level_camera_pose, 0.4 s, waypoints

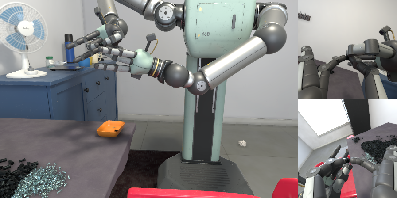R -143 6 643, -10 25 -96, -94 30 17, 13, tips 0 -16 128, 23 99 133, 0 14 130, -23 99 132. L -131 19 648, -93 -36 -8, -1 -21 98, 6, tips 0 13 145, 23 -93 137, 0 -11 146, -23 -94 136. Camera 334, 0 26 97, 100 0 0
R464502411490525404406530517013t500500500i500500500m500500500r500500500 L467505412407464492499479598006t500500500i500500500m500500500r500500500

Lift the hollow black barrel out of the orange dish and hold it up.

R463500411489525404406530518013t500499501i500505496r500505496 L467505412407464492499479598000t500497499i500497498m500504499
